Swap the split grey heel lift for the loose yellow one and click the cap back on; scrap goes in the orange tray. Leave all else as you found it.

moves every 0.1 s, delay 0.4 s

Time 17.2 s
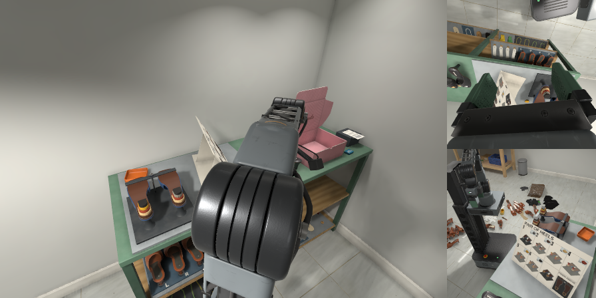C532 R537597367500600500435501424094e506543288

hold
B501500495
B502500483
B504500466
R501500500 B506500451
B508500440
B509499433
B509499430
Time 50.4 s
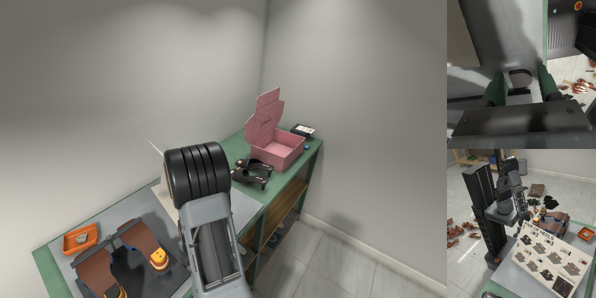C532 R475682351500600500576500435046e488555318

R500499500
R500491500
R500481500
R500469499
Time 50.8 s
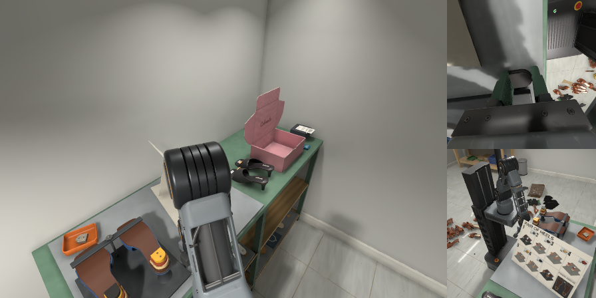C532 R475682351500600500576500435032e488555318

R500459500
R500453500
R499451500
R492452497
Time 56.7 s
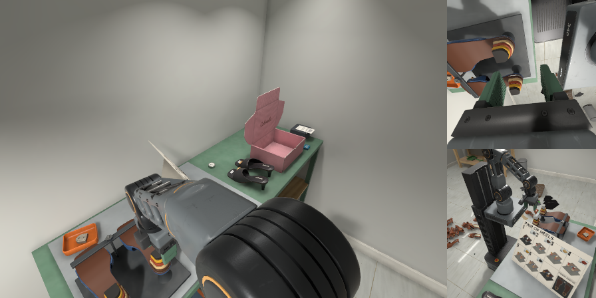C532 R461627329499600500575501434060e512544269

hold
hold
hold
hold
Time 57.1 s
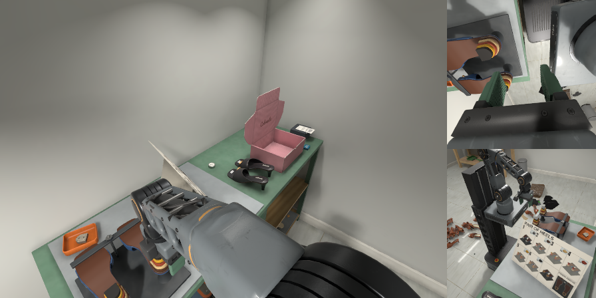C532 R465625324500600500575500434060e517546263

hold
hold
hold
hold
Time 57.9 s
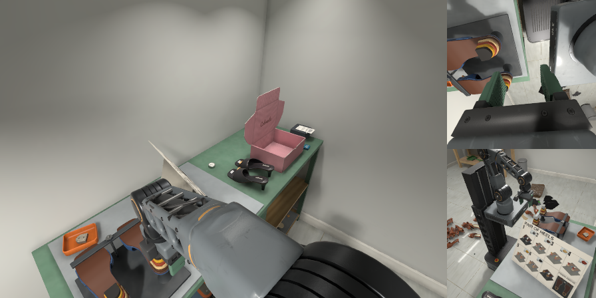C532 R465625324500600500575500434060e517546263

done
